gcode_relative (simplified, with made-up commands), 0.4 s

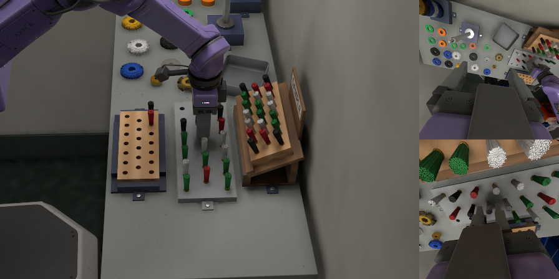R 525 -130 56, -1 0 -100, -6 -100 0, 27. L 603 159 339, 0 0 -100, 0 -100 0, 94. Base. Camera 377 -1230 1082, 11 71 -69, 99 -12 3

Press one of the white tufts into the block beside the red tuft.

G4 P0
